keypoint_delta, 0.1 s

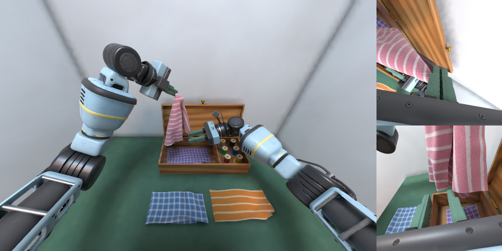R 12 403 424, -97 24 -10, -10 0 100, 30. L -57 200 467, 52 65 56, 43 -76 48, 2. Base. Head 0 38. Camera 608, 0 62 79, 100 0 0

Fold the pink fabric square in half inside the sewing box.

R500500500 L500500500498504498502497502 B500500500 E499500
